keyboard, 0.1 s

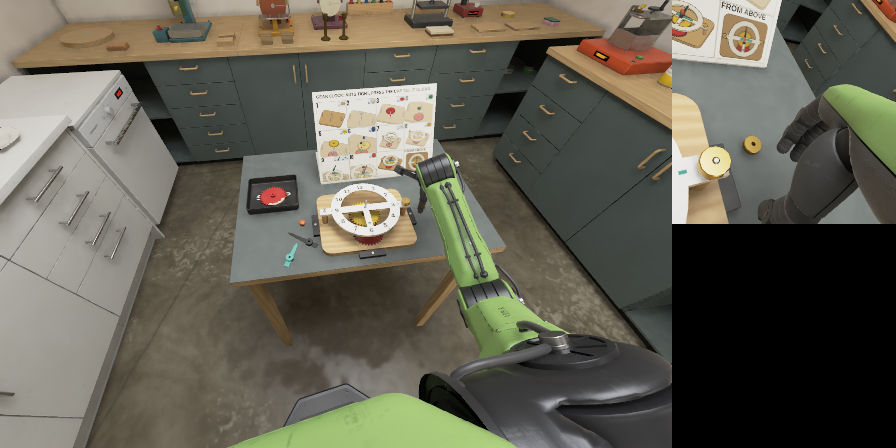R 267 574 525, 0 100 -1, 61 1 79, 48, tips 15 15 125, 21 78 126, 4 78 126, -12 78 122. Base. Camera 669, 0 79 61, 100 0 0

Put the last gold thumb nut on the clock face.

> d4 f9 w11 q1 x5 thumb 0 5 -1 index 0 -4 -1 middle 0 -2 -1
